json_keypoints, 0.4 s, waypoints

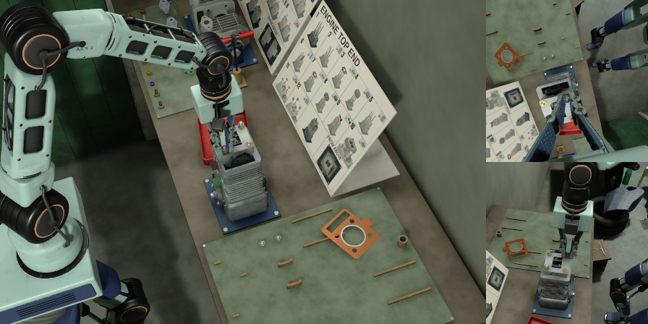R 441 117 255, 0 0 -100, -100 -1 0, 12. Base. Camera 258 -830 1469, 14 58 -80, 95 -31 -7
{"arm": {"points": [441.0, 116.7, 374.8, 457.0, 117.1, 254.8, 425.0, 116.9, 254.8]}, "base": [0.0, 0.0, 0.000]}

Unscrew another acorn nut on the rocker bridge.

{"arm": {"points": [440.7, 116.9, 375.7, 446.2, 125.4, 255.7, 434.8, 108.6, 255.7]}}
